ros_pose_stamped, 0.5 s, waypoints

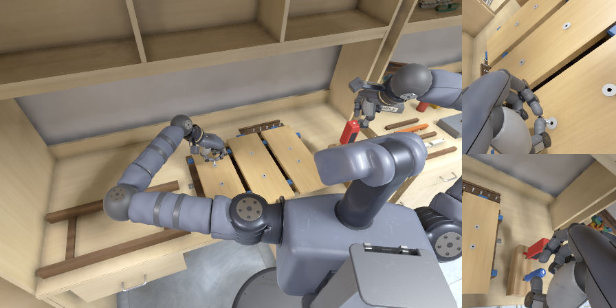R 361 -81 1135, 0 0 -100, 100 0 0, 10, tips 18 29 106, 18 65 108, 6 43 74, -10 40 66, -22 39 59. L 412 359 864, 0 0 -100, -41 91 0, 0, tips 18 -35 107, 19 -54 109, 7 -44 68, -10 -41 61, -21 -40 55. Base. Camera -271 243 1624, 69 5 -72, 8 -100 1
right_pose: {position: {x: 0.3605, y: -0.0811, z: 1.1348}, orientation: {x: -0.707, y: -0.707, z: -0.002, w: 0.001}}
right_gripper: {position: 0.0102}
right_thumb: {thumb_x: 0.0175, thumb_y: 0.0291, thumb_z: 0.1063}
right_index: {index_x: 0.0177, index_y: 0.0652, index_z: 0.1078}
right_middle: {middle_x: 0.0062, middle_y: 0.0433, middle_z: 0.0742}
right_ring: {ring_x: -0.0098, ring_y: 0.0399, ring_z: 0.0661}
right_little: {little_x: -0.0217, little_y: 0.0391, little_z: 0.0594}
left_pose: {position: {x: 0.4120, y: 0.3589, z: 0.8637}, orientation: {x: -0.208, y: 0.978, z: 0.000, w: 0.001}}
left_gripper: {position: 0.0000}
left_thumb: {thumb_x: 0.0177, thumb_y: -0.0349, thumb_z: 0.1068}
left_index: {index_x: 0.0194, index_y: -0.0540, index_z: 0.1085}
left_middle: {middle_x: 0.0066, middle_y: -0.0437, middle_z: 0.0682}
left_ring: {ring_x: -0.0095, ring_y: -0.0408, ring_z: 0.0609}
left_little: {little_x: -0.0212, little_y: -0.0401, little_z: 0.0547}
base: {forward: 0.0000, left: 0.0000, turn_left: 0.000}

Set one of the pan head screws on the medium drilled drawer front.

right_pose: {position: {x: 0.3601, y: -0.0811, z: 1.1349}, orientation: {x: -0.707, y: -0.707, z: -0.002, w: 0.000}}
right_gripper: {position: 0.0100}
right_thumb: {thumb_x: 0.0175, thumb_y: 0.0292, thumb_z: 0.1063}
right_index: {index_x: 0.0177, index_y: 0.0653, index_z: 0.1078}
right_middle: {middle_x: 0.0061, middle_y: 0.0433, middle_z: 0.0743}
right_ring: {ring_x: -0.0099, ring_y: 0.0398, ring_z: 0.0660}
right_little: {little_x: -0.0212, little_y: 0.0390, little_z: 0.0590}
left_pose: {position: {x: 0.4129, y: 0.3581, z: 0.8547}, orientation: {x: -0.209, y: 0.978, z: -0.001, w: 0.000}}
left_gripper: {position: 0.0004}
left_thumb: {thumb_x: 0.0175, thumb_y: -0.0369, thumb_z: 0.1062}
left_index: {index_x: 0.0198, index_y: -0.0512, index_z: 0.1071}
left_middle: {middle_x: 0.0066, middle_y: -0.0437, middle_z: 0.0685}
left_ring: {ring_x: -0.0096, ring_y: -0.0409, ring_z: 0.0608}
left_little: {little_x: -0.0210, little_y: -0.0401, little_z: 0.0545}
